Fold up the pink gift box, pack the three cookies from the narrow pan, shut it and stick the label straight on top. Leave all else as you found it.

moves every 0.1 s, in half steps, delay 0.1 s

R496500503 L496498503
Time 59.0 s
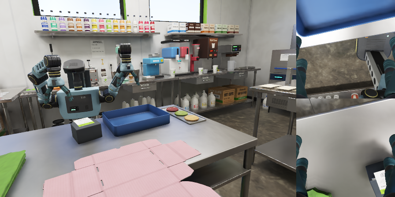C514 R368557492500600500597500525111t519434631i519566631m481566631r481434631e313526541 L465544529500600500403500475112t519566631i519434631m481434631r481566631e451525594

R496494503 L496494503
R498482502e502486498 L496482503e499484496
R498466502e502468498 L498466500e499468496
R498450500e504454497 L498450500e499452496
R496438501e508450499 L498436502e496446491
R496436501e508450499 L496434503e494444491
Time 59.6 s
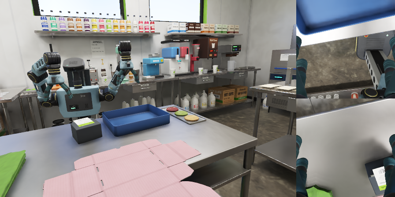C514 R368550492500600500597500525111t519434631i519566631m481566631r481434631e314519541 L465537529500600500403500475112t519566631i519434631m481434631r481566631e450518594

R496438503e506450499 L496436501e495444493
R498444502e502448498 L496444501e499448496
R498444502e504448497 L498444502e497446496
R498446502e502448498 L498446502e500448498
R496446503e502448498 L498446502e500448498
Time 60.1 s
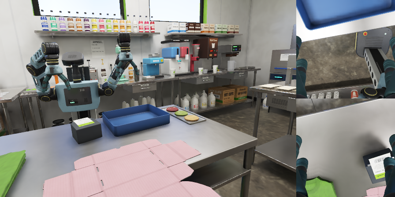C514 R368538492500600500597500525111t519434631i519566631m481566631r481434631e315508541 L465525529500600500403500475112t519566631i519434631m481434631r481566631e450506593

R496450501e500448498 L496448503e502450500
R496460501e494446499 L496458503e507450505
R496474501e496462499 L496474501e507466505
R496488503e498482498
hold
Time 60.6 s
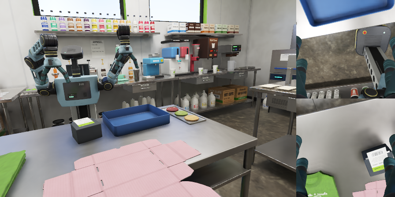C514 R368529492500600500597500525111t519434631i519566631m481566631r481434631e314498541 L465516529500600500403500475112t519566631i519434631m481434631r481566631e451498594

hold
hold
hold
B502501501
B508505504
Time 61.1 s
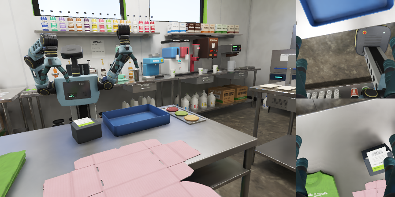C514 R368529492500600500597500525111t519434631i519566631m481566631r481434631e314498541 L465516528500600500403500475112t519566631i519434631m481434631r481566631e451498594

B518512510
B528519515
L509504496 B537525520
B545530524
B550533527
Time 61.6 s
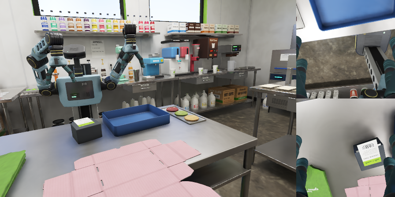C514 R386529483500600500595500530111t519434631i519566631m481566631r481434631e333499526 L481516524500600500405500470112t519566631i519434631m481434631r481566631e466498587

B551535528
B551535528
B549534527
B545531525
B539526521
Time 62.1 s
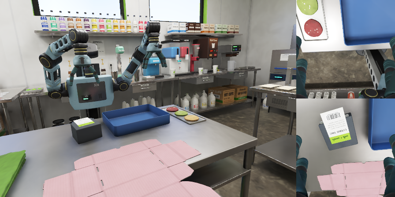C514 R425529466500600500592500540111t519434631i519566631m481566631r481434631e367498504 L516516517500600500408500460112t519566631i519434631m481434631r481566631e493498579

B531520517
B521514511
R491498504 B510507505
hold
hold
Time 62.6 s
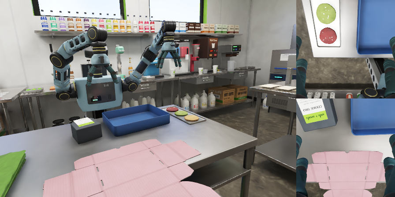C514 R443529460500600500590500544111t519434631i519566631m481566631r481434631e379498497 L531516515500600500410500456112t519566631i519434631m481434631r481566631e503497577

hold
hold
hold
hold
hold
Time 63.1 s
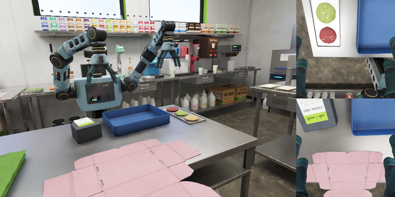C514 R443529460500600500590500544111t519434631i519566631m481566631r481434631e379499497 L531516515500600500410500456112t519566631i519434631m481434631r481566631e503498576

hold
hold
hold
R493508483494486499500t500502500i500498500m500498500r500502500e491506485 L481524473e513512492
R488518468486470499500t500512500i500488500m500488500r500512500e482506479 L463550446498498498500e525524483
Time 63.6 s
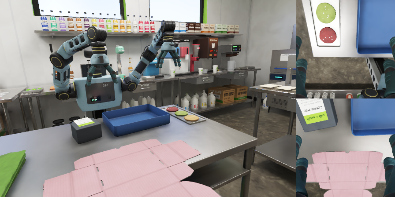C514 R442529460500600500590500544111t519434631i519566631m481566631r481434631e379499496 L530516515500600500410500456112t519566631i519434631m481434631r481566631e503498576

R485524454482458499500e474506479 L449568424e534534473
R484526448480456500500t500511500i500489500m500489500r500511500 L448572418496498499500e532538463
R484526448480456500500t500511499i500490499m500490499r500510499 L448572418496498499500e523530459
R484526450480456500500t500510500i500489500m500489500r500511500 L446574419494498499500
R483524450479456498500t500503500i500495500m500495500r500505500e462508473 L446574419
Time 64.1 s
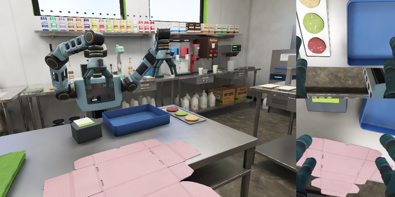C514 R440534450502599487573507568081t519452631i519550631m481550631r481450631e373499492 L521530499501600499411501455112t519566631i519434631m481434631r481566631e509504569

R483526450479456498500t500512500i500481500m500481500r500519500e462514469 L444574419496498499500
R482526448479456498500t500504500i500495500m500495500r500505500 L446574417496498499500
R484526448478454500500t500514499i500481498m500481498r500519498 L446574417496498499500
R484526448478454500500t500496500i500506500m500506500r500494500 L448574416494498499500
R484524450478456500500i500507500m500507500r500493500 L448574418493498497500e485530432
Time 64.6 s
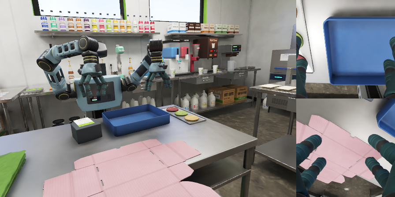C514 R437540438509596474547519586052t519465631i519533631m481533631r481467631e364502487 L510546481503600497411501454112t519566631i519434631m481434631r481566631e506507557

R484524450479456498500i500510500m500510500r500490500 L448574418
R484526450479456498500 L446576419496498499500
R484526450480456500500 L446576417494498499500
R484526448480456500500 L449572422
R484526450480456500500 L463550446
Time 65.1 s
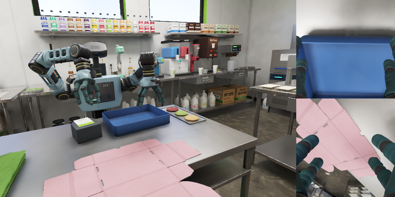C514 R434546427520591464517533593069t519457631i519542631m481542631r481458631e355506482 L499563463504600494412501452112t519566631i519434631m481434631r481566631e500515542

R484526450479456498500 L481526473
R484526450479456498500
R485524452479456498500
R486526450478456500500
R486526448478456500500
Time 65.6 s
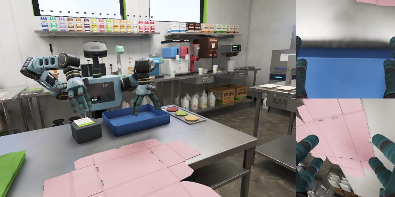C514 R431551415533585460487546588069t519457631i519543631m481543631r481457631e348512477 L495568458504600493412500452112t519566631i519434631m481434631r481566631e498517539

R486526448480456500500
R484526448479456498500
R484526448479456498500
R484526448477456498500
R484526448478456500500
